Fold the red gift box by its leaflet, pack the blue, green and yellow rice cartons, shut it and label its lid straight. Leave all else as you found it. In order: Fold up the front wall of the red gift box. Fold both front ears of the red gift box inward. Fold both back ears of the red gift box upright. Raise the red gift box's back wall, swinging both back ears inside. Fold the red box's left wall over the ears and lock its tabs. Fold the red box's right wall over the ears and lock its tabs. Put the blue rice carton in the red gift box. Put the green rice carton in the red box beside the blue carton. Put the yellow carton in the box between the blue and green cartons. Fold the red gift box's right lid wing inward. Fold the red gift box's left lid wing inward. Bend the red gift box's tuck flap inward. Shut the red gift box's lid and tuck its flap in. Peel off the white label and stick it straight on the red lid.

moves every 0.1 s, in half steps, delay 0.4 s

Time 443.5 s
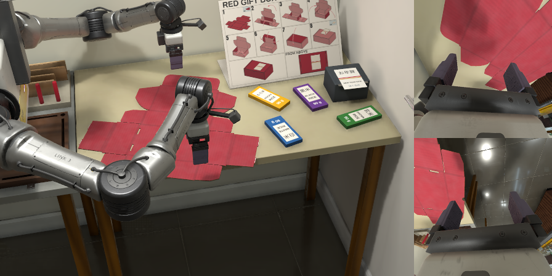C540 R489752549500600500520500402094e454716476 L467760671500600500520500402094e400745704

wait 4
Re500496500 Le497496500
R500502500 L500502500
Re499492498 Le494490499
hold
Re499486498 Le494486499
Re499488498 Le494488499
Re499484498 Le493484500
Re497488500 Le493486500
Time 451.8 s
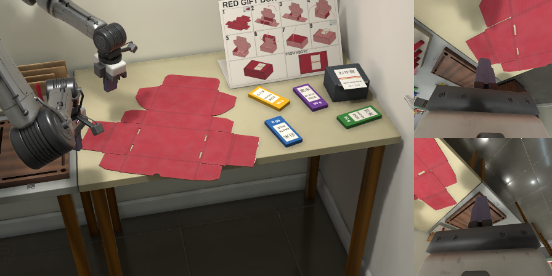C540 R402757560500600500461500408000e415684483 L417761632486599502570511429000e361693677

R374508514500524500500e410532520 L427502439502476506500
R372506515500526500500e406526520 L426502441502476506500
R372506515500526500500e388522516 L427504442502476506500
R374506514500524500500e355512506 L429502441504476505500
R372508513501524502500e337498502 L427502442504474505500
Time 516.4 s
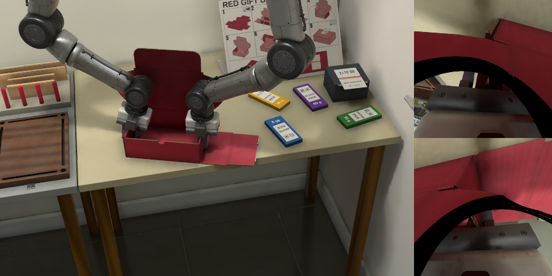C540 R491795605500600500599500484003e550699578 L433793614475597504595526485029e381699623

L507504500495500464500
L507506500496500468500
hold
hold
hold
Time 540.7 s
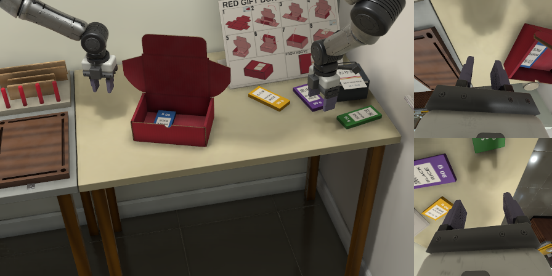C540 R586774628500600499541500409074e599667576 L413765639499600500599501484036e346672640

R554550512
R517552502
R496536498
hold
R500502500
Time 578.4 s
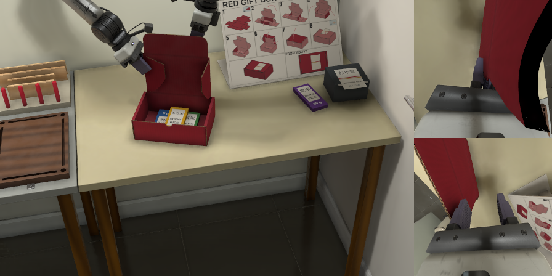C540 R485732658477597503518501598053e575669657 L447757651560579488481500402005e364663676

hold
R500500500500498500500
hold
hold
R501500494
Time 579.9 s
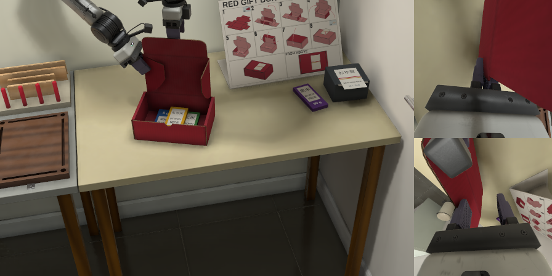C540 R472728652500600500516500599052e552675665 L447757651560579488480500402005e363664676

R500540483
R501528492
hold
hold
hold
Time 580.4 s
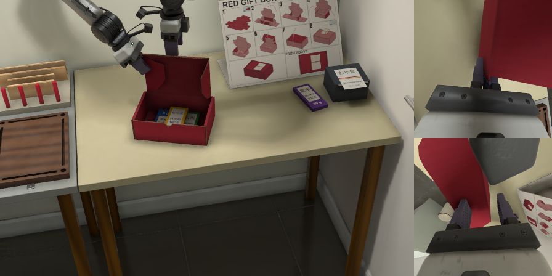C540 R470735645500600499516501599053e550679661 L447757651560579488480500402005e363664676

R502508499 L501500502500498500525
R502512496
R502514496
R503512498
R503512500
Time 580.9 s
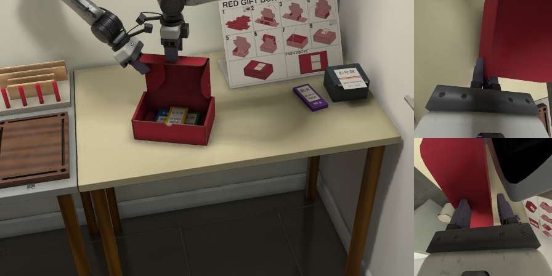C540 R470738644500600500516500599053e550680660 L447757651560579488480500402005e363664676

R501512502 L498500501
R501512502 L484498502
R501512502 L464494505
R501512502 L438490511500498500500
R501512502 L422488513498496501500
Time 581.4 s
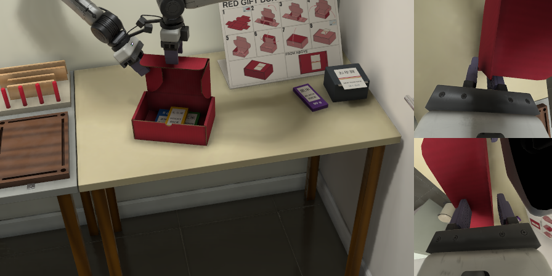C540 R470740643500600499516501599053e550681659 L447757651560579488481500402026e363664676

R501514494 L414490509498494501500
R499518486 L422492503496490505500
R498524474e490510487 L438500491490480513500
R496530468e488514484 L455506483483468518500
R496536461e486520478 L463512477481462522500
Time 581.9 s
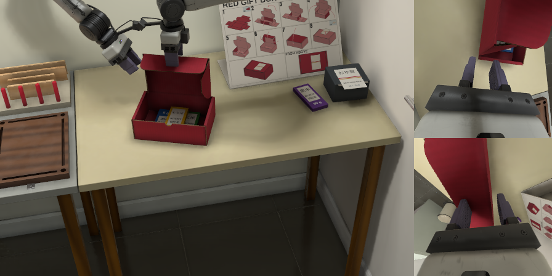C540 R470742643500600499516501599053e549682658 L436755653560579489482500402030e355658673

R495544454 L464514472480460523500
R494548455 L464512472480460523500
R495550459504502499500 L466510475481464522500
R496548461519500496500 L480508483488478514500
R498546467537500493500 L492504493495492506500
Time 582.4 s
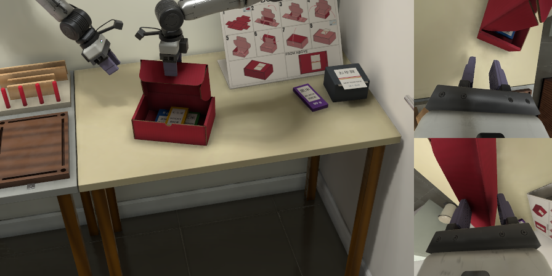C540 R469749635500600499516501599053e546686653 L419756650551586493508487401030e345653665

R499544471544500492500
R499544476544500492500
R500542483541500492500
R499538486540500493500
R499534488535500494500e474522442
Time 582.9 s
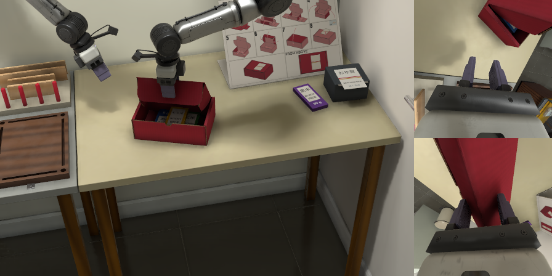C540 R467759626502599513517487598054e541692645 L414757646541591493530479407030e343654662

R500530490528498494500e486522438 L500500500
R500518493515500496500e495512459
R500506497506500498500
hold
hold
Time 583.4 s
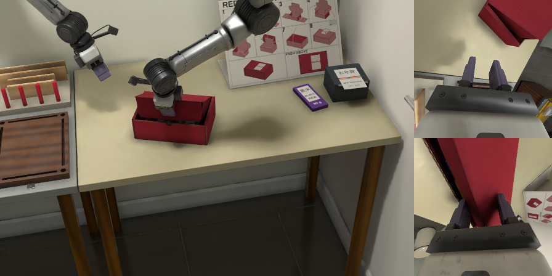C540 R466769621508588547515452586054e531699632 L414757646541591493530479407030e343653663

R500502503497500500505
R500502503496500501500
R500504503491500502500
R499504498485500504500
R499506496475500504500
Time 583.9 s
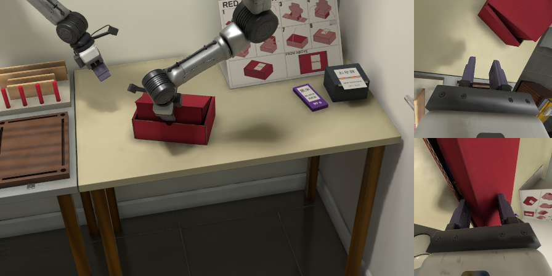C540 R466771620510584554514446583054e530700627 L414757646541591493530479407030e343653662

R500504490466500505500
R499506488460500507500
R499506488458500507500
R499512488458500507500e520492523
R498518491460500507500
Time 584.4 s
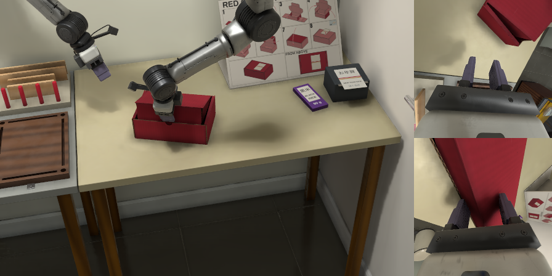C540 R466772619508589544515455588059e532700628 L414757646541591493530479407030e343653662

R498520494465500506500
R499518496469500505500
R499518498478500504500
R500516500487500502500
R500510500493500500500
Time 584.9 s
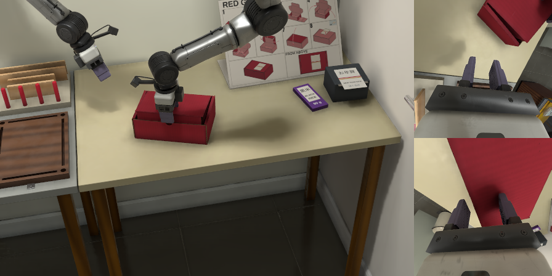C540 R466774617502599511517489598059e538698633 L414757646541591493530479407030e343653662

R500498500
R500462500507500500500
R500428500513500498500
R500438500512500499500e511492514
hold
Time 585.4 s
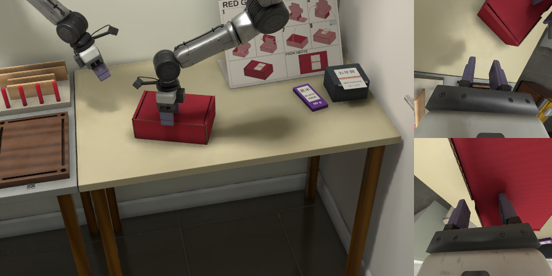C540 R466778616499600493517507598059e539697634 L414757646541591493530479407030e343653662

R500496503
hold
hold
L500498500
R500498500e501510502 Le496502505
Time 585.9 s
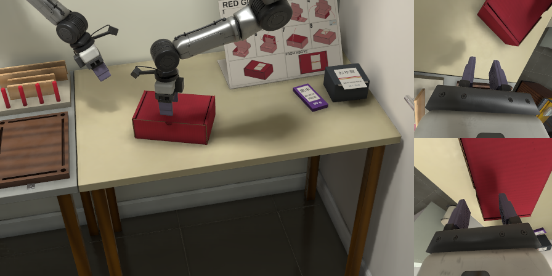C540 R466767616500600500517500599059e541696636 L414757646541591493530479407030e343653662

Re504520505 Le494506505
Re506528508 Le488510504
Re506532508 Le487510502
Re506534508 Le487512502
Re504536509 Le486512501
R500500500e504534509 Le487512500
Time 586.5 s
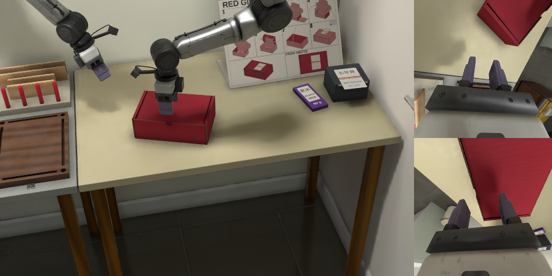C540 R466767616500600500517500599059e542698637 L414757646541591493530479407030e343654663

Re502532509 Le487512500
Re502528506 Le489510498
R500502500e501522504 L500502500e492510499
Re500514503 Le494506499
hold
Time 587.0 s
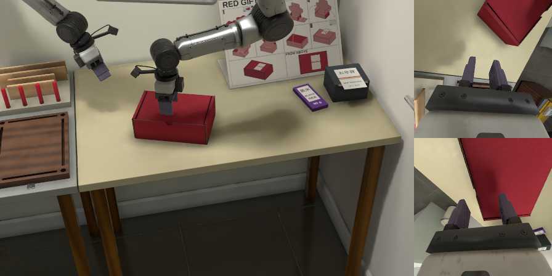C540 R466767616500600500517500599059e543708639 L414757646541591493530479407030e338658663

hold
hold
Re505506484
Re513516458
Re518522437
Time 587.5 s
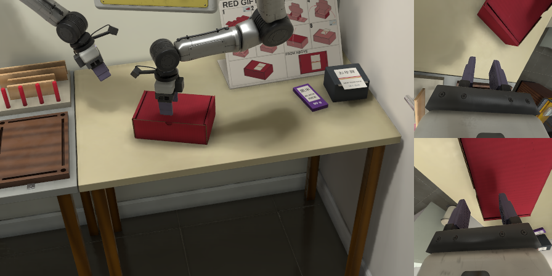C540 R466767616500600500517500599059e543712640 L414757646541591493530479407030e337659663

Re516524428
Re512520426
Re508518427
Re504512442
hold
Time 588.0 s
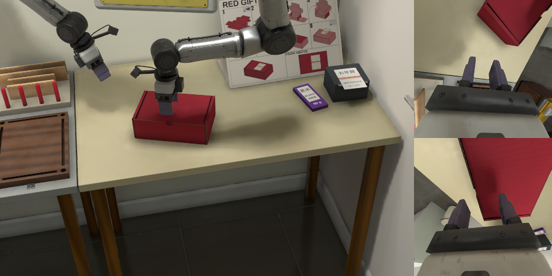C540 R466767616500600500517500599059e545714633 L414757646541591493530479407030e337659663

hold
hold
R522502503500512507467
R548504507502524519500
R584506512503538530500
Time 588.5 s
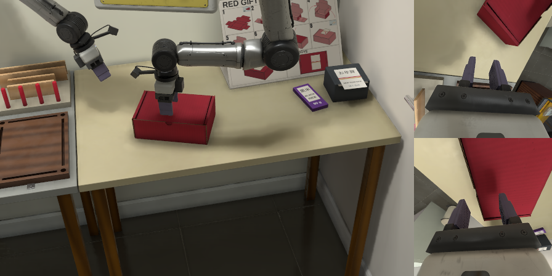C540 R466767616500600500517500599059e547718618 L414757646541591493530479407030e337659663

R602506516503548538500
R612506519504554542500
R612504519504556542500
R613504521504556542500
R613504521505554544500
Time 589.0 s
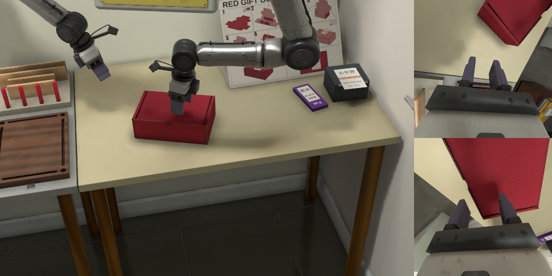C540 R477768618485599503536503593057e561715613 L414757646541591493530479407030e337659663

R614502522505554544500
R611502522504554542500
R604502522503550540500
R596502518503546538500
R593502518505544536500
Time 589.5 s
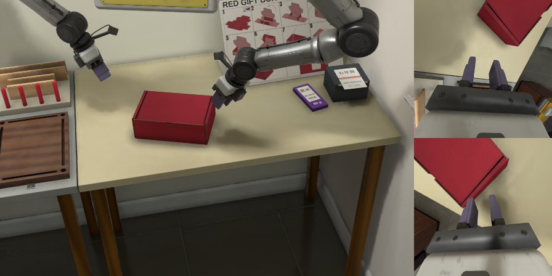C540 R507769623455586522572521566026e595694595 L414757646541591493530479407030e337659663

R595502517503544535500
R600504518503546535500
R610502520503552538500
R617502523504556542500e464508445
R621504525504556542500
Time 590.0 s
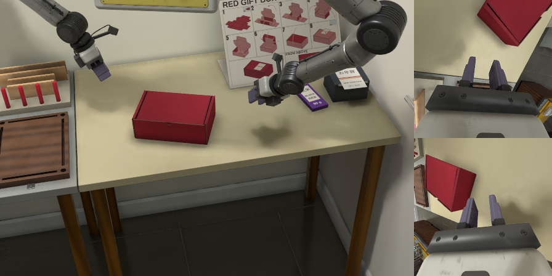C540 R536769628442566548581550530026e602677569 L414757646541591493530479407030e337659663

R622504524504556542500
R622504524504556542500
R624504522505558544500
R622506524505558544500
R624506522504556542500
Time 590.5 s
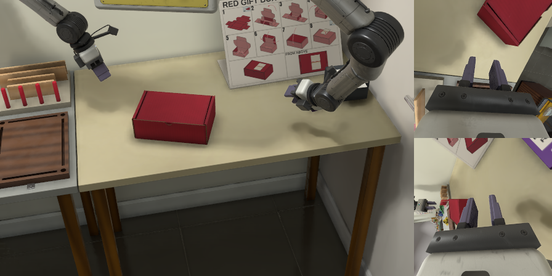C540 R563770633450546573567574499026e596678558 L414757646541591493530479407030e337659663

R624506522504556542500
R620506520503554540500
R598508517502544533500
R570506513501532524500
R533506508500518513500
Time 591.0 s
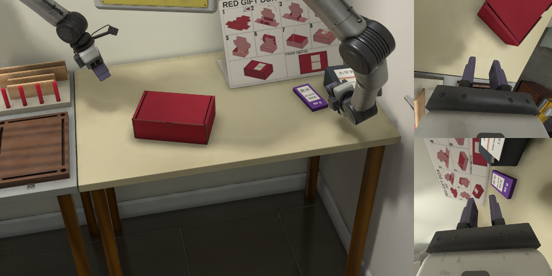C540 R599770638481528594524594477026e591685561 L414757646541591493530479407030e337659663

R510504503501508504500
hold
hold
hold
R500502503
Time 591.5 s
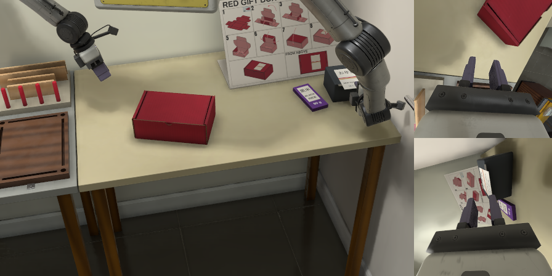C540 R614771641499524597500597476026e590688565 L414757646541591493530479407030e337659663

R499510508508500501500
R498520517517500500500
R495526524524500499500
R497526527527498500500
R499526528528498501500
R497518532518500501500
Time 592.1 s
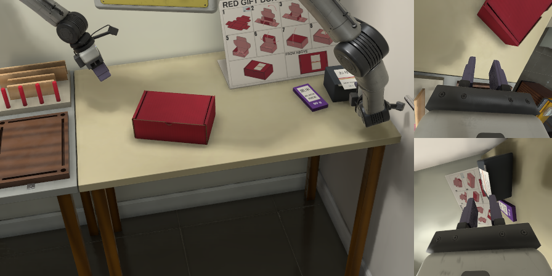C540 R615772642499520598500598480026e588693568 L414757646541591493530479407030e337659663

R495512536
R501506534
R502502533
R501502524500500500500
hold
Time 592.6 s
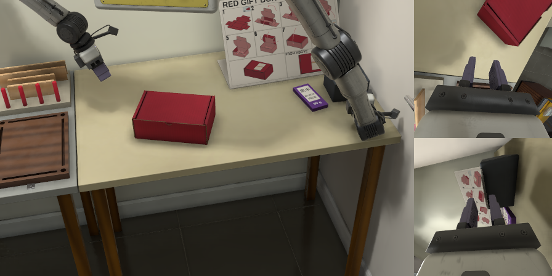C540 R613778648499500600500600500026e579705587 L414757646541591493530479407030e337659663

R500500500
hold
hold
R500500500500500500474
hold
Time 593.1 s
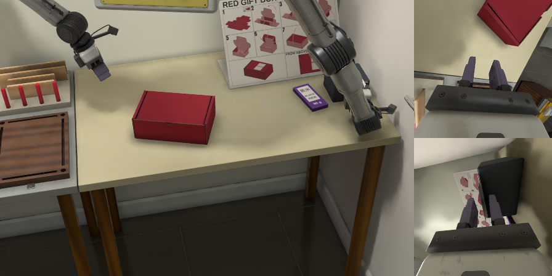C540 R614779655499500600500600500026e578707593 L414757646541591493530479407030e337659663

hold
hold
hold
hold
hold
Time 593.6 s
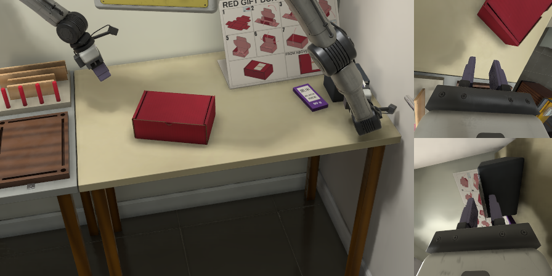C540 R614779655499500600500600500018e579707593 L414757646541591493530479407030e337659663

hold
hold
hold
Re508496507
hold
Re513494510
